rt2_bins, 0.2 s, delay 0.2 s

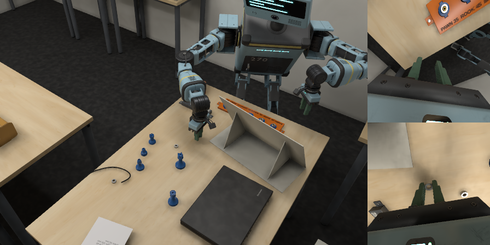R 642 -352 772, 0 0 -100, 88 -48 0, 19. L 488 153 864, 0 0 -100, -97 -26 0, 34. Base. Camera 1732 -305 1898, -72 -8 -69, -11 99 0

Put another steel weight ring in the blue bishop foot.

0 97 116 134 127 128 95 255 128 128 128 128 128 128 175 128 128 128
